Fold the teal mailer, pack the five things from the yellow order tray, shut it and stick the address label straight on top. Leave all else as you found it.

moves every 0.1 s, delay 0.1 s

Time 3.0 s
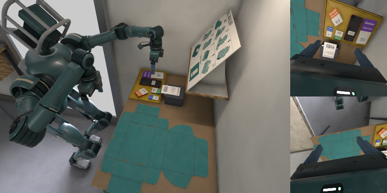C546 R446642383500600500521500598110e406621329 L516656463501600500521500598110e466625515

hold
B500499500
B502495501
B504490501
B506485502
B507481503
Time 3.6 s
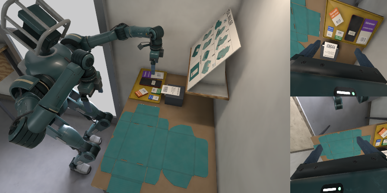C546 R447642380500600500521500598110e407621325 L516656461501600499521500598110e467625512

B509476504
B510473504
B512469504
B513467505
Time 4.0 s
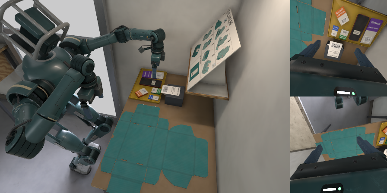C546 R449642370499600500520500598110e410621314 L518656451501600500520500598110e468625501

B514464505
B514463505
B514462505
B514462506
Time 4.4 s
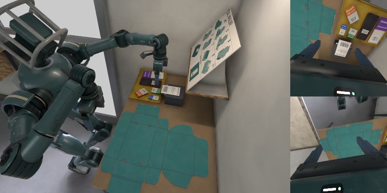C546 R452642357499600500519500598110e414621302 L520656439501600500519500598110e469625490

B515462506
B514463505
B514465505
B512467505
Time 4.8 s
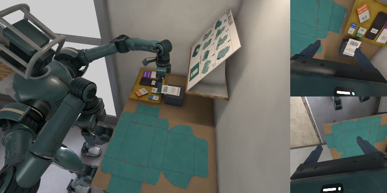C546 R456642342499600500517500599110e419621286 L523656425501600500517500598110e471625475

B511470505
B510473504
B509477503
B507481502
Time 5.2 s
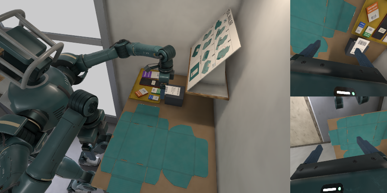C546 R460642328500600500515500599110e424621271 L525656412501600500516500599110e473625460

B505486502
B504491501
hold
hold
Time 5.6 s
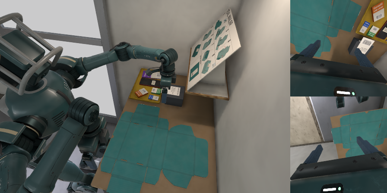C546 R462642323500600500515500599110e425621267 L526656407501600500515500599110e474625456

hold
hold
hold
R496514516497517500460e499485506 L494511483495483502500e500500502
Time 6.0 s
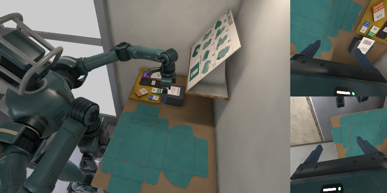C546 R462642323500600500515500599110e425621267 L526656407501600500515500599110e474625456

R491528533494534500460e499468514 L488522467490467504500e501506503
R489535541493541499460e505467521 L484529460488460506500
R489537540495540498460e513478524 L485532459487459508500
R489539539497538497460e519487525 L485534459487459511500
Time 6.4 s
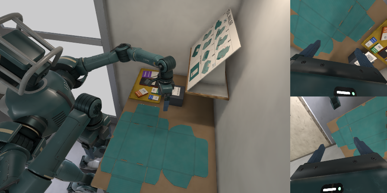C546 R458653336499600492557507582084e428609274 L521665394497599486471513595110e475630457

R490540539498537496460e523493526 L485535460488460513500
R490541539500536496460e525499527 L486536463488461515500e503530500
R490542538502536496460e525502528 L487536465489462517500
R491542538504536496460 L488536468489463519500
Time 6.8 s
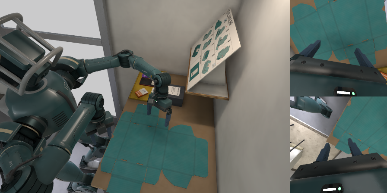C546 R454670351499599490591505541048e438608286 L515680378492594466421515560110e476641457

R491543537505536496460 L489533472490466519500
R491544537506536497465 L493521483494479513500
R492542534507535498500 L498507494497492505500
R494527522506523499500 L500500499
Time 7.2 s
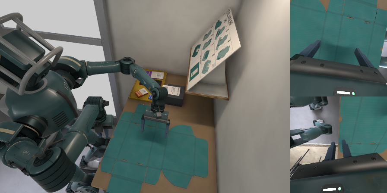C546 R451686365500600495600500496017e445609296 L512691369488587452403500525110e476648457

L500500501500500500500
L500500500
hold
hold
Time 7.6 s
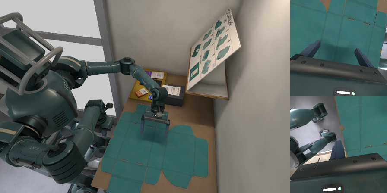C546 R449693370500600500597500476000e448612300 L512691368488587452403500524110e476648457

L500500500
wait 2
L500517498
L501534497
L501536497
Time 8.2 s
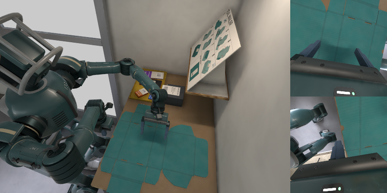C546 R449693370500600500597500476000e448612300 L512695368488587452403500524110e476649457

L501526498
R500500500 L499519499
L498516499
L494510497
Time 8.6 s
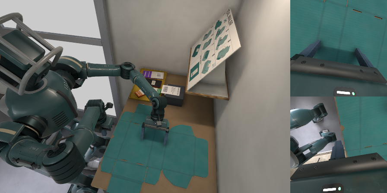C546 R449693370500600500597500476000e448612300 L512705367488586451403501524110e476656456

R500501499 L488510494
R497504497 L483510491
R493507495e498499498 L481510489
R491508494e498499497 L481510488
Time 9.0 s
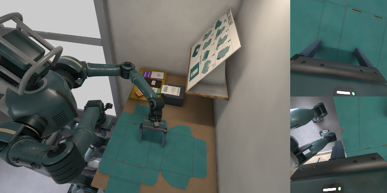C546 R448695369500600500597500476000e448612299 L508705365489586451403501524110e475656456

R490507493e498500497 L482510489
R491508493e499501496 L487510493
R492508494
R494505496
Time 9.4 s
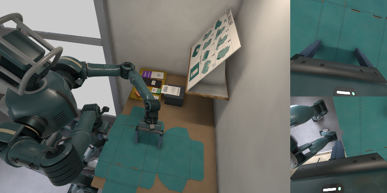C546 R444697367500600500597500476000e447612298 L504705362489587451403501524110e476656456

hold
hold
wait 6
R502501500
hold
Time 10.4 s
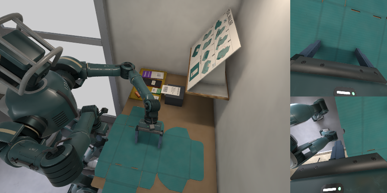C546 R443698366500600500597500476000e447612298 L504705362489586451403501524110e476656456

hold
hold
R499514495500499500500 L496512498
R498526491 L496513498
R499525492500499501500
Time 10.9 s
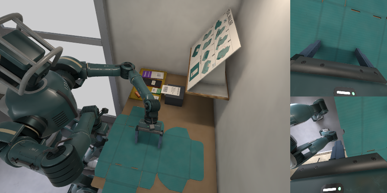C546 R443700366500600500597499477000e448613298 L504705362489586451403501524110e476656456

R501516497
R502512499
R502511499
R504507499
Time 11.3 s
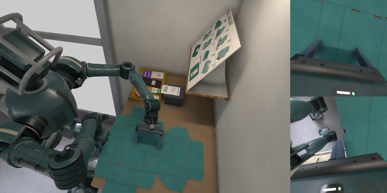C546 R443709364500600500597500477000e450619298 L504705362488586451403501524110e476656456

R508502498
R510500497
R510500497 L496514498
hold
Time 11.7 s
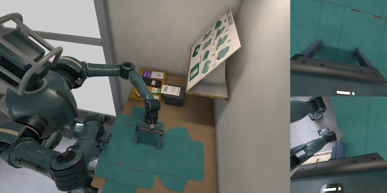C546 R445710364499600500597501478000e450620297 L504705362489586451403501524110e476656456

hold
hold
hold
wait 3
R507498499
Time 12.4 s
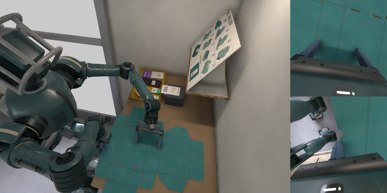C546 R445710363498600500597502478000e450620297 L504705362489586451403501524110e476656456

R507496499
R507494500500500498500
R507493500
R507493500
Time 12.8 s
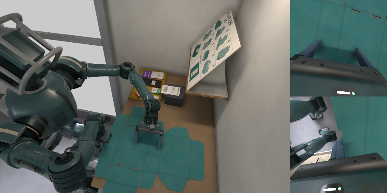C546 R445708363498600500597502478000e449619296 L505705362489586451403501523110e476656456

R508492499
R507491500
R508491499e496491499
R509491499
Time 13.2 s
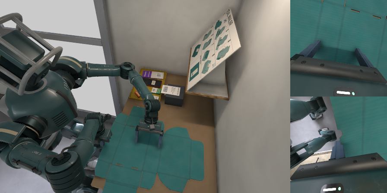C546 R446705363498600500598501478000e448617296 L505705362489586451403501523110e475656456

R510491499
R511491499
R512490499
R514490498
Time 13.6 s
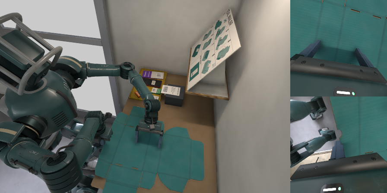C546 R447702363498600500598502478000e447615294 L505705362489586451403501523110e475656456

R516490497
R520492496
R524493495
R529495494
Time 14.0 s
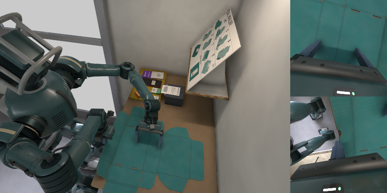C546 R452697362498600500598502478000e445614292 L505705362489586451403501523110e475656456

R534498493
R536503492
R533504492
R531509492
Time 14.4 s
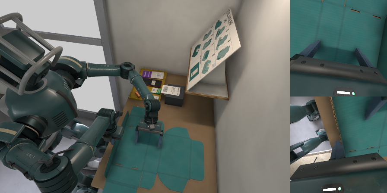C546 R464696359499600500597501478000e445616291 L505705362489586451403501523110e476656456

R526512493
R500502499e499497501
R473488505e493484500
R464476508
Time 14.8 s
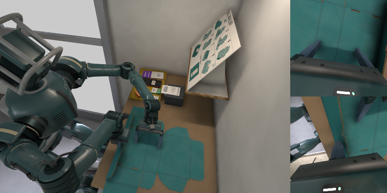C546 R467697358500600500597500478000e446617291 L505705362489586451403501523110e475656456

R472471504500502500540
R490473486502512501540
R507478467504524501540
R520486456505532501540
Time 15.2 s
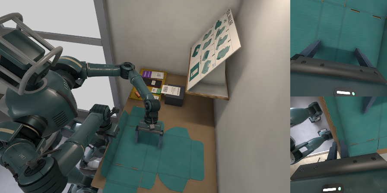C546 R459685354500600503592501461020e437610283 L505705362489586451403501523110e476656456

R529492454505534501540e471506466
R537497457505534500540e478507475
R543500461504533500540e488507485
R548504466503532499533
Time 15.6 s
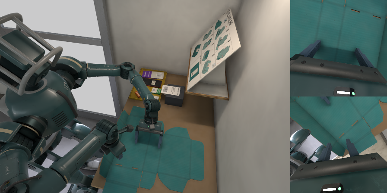C546 R473682336503600510563506422056e428613272 L505705362489586451403501523110e475656456

R551507470502530499500
R554509475501528498500
R556511479500525498500
R557512482500523498500
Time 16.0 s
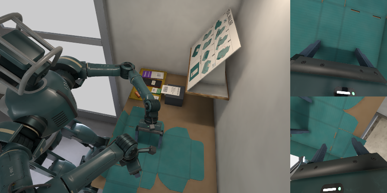C546 R495686325508599509526507404080e433617274 L505705362489586451403501523110e475656456

R557513484500523498500e526507524
R557514487499521497500
R558514490499520497500
R557515491499519497500
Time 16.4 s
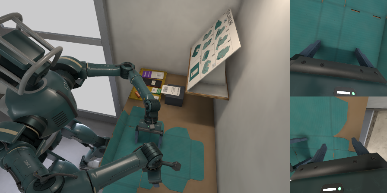C546 R516690319513599506499506400080e441620282 L505705362489586451403501523110e475656456

R554514492499517498500
R536510496499511498500
hold
hold
